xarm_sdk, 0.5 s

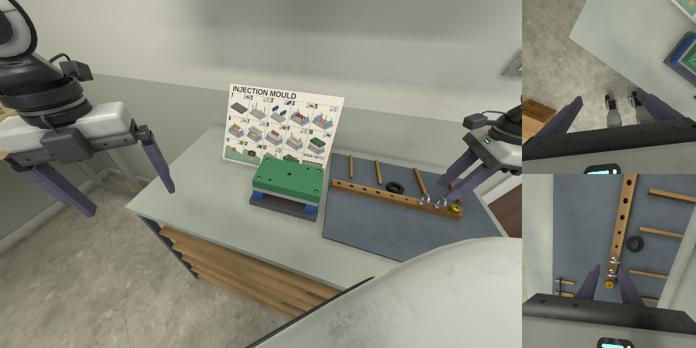R 230 -635 121, 0 1 -100, 75 -66 0, 42. L 436 115 223, 0 0 -100, 0 -100 0, 128. Base. Camera 145 -32 490, 65 -28 -70, -39 -92 0
right.set_servo_cartesian([229.7, -634.7, 120.9, -179.7, -0.3, 48.4])
right.set_gripper_position(277)
left.set_servo_cartesian([435.5, 115.0, 223.4, 180.0, 0.0, 0.1])
left.set_gripper_position(850)
base.move(0.0, 0.0, 0.0)

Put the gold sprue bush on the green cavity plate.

right.set_servo_cartesian([190.6, -697.1, 81.4, -180.0, 0.0, 48.4])
left.set_servo_cartesian([435.7, 115.1, 223.5, 180.0, 0.0, 0.1])
